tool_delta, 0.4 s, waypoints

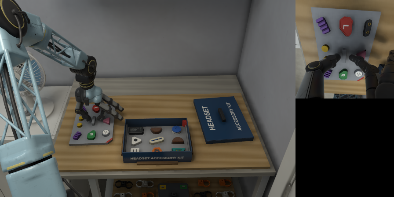R -273 884 979, 0 100 0, 100 0 3, 25, tips 0 -25 176, 30 125 156, 0 23 178, -30 125 156. Base. Camera 943, -2 63 78, 100 3 0

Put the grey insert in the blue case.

R500500507500500500499t500500500i500500500m500501500 B500500500
